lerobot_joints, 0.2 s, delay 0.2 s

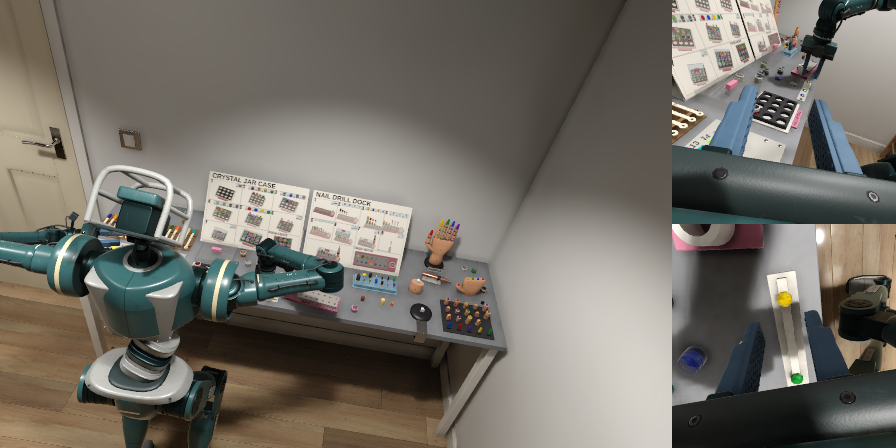R joints 106 72 -123 129 -102 77 -36, 335 -311 50, 1 -10 -100, -100 -7 0, 35. L joints 42 97 -75 119 12 56 51, 329 241 187, 25 -97 1, -97 -25 1, 44. Torso joints 334. Base. Camera -845 -467 1369, 78 -3 -63, 9 -98 16
{"right_j1.pos": 105.7, "right_j2.pos": 71.9, "right_j3.pos": -123.4, "right_j4.pos": 128.9, "right_j5.pos": -101.5, "right_j6.pos": 77.2, "right_j7.pos": -36.1, "right_grip.pos": 31, "left_j1.pos": 41.7, "left_j2.pos": 97.0, "left_j3.pos": -75.4, "left_j4.pos": 119.3, "left_j5.pos": 12.1, "left_j6.pos": 56.1, "left_j7.pos": 51.3, "left_grip.pos": 40, "t1.pos": 334.5, "forward.pos": 0.0, "left.pos": 0.0, "turn_left.pos": 0.0}

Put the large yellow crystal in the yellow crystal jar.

{"right_j1.pos": 104.7, "right_j2.pos": 73.8, "right_j3.pos": -124.5, "right_j4.pos": 128.8, "right_j5.pos": -104.2, "right_j6.pos": 76.8, "right_j7.pos": -38.0, "right_grip.pos": 31, "left_j1.pos": 41.7, "left_j2.pos": 97.0, "left_j3.pos": -75.4, "left_j4.pos": 119.2, "left_j5.pos": 12.1, "left_j6.pos": 56.1, "left_j7.pos": 51.3, "left_grip.pos": 40, "t1.pos": 334.3, "forward.pos": -0.2, "left.pos": -0.2, "turn_left.pos": 0.0}
